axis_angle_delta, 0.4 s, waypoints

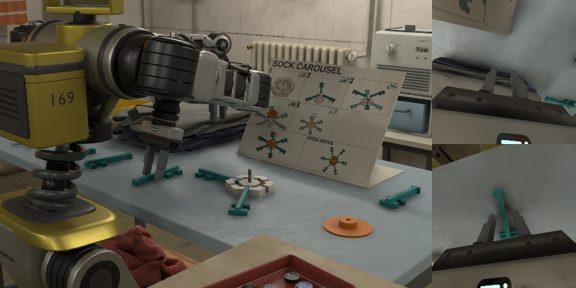R 296 130 822, -30 0 -95, 2 100 0, 38. L 600 200 905, 0 0 -100, -100 -3 0, 30. Base. Camera -566 -936 1269, 69 68 -26, 70 -71 0

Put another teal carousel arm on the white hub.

right position: 0.0 0.0 0.0; gripper: 0.0
left position: 0.0 0.0 0.0
base: 0.0 0.0 0.0
